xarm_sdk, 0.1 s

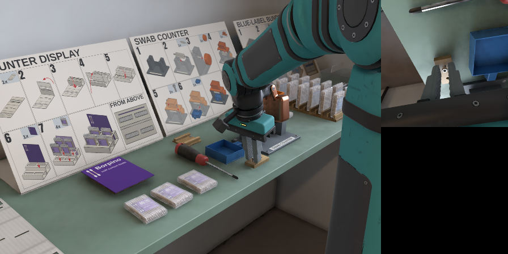R 519 -299 27, 3 -24 -97, 99 14 0, 14. Camera -125 416 500, 72 -58 -39, -62 -78 0
arm.set_servo_cartesian([518.7, -298.9, 26.5, -179.9, 13.9, 98.1])
arm.set_gripper_position(108)

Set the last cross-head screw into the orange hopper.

arm.set_servo_cartesian([518.9, -298.9, 26.6, -179.9, 14.0, 98.1])
arm.set_gripper_position(0)
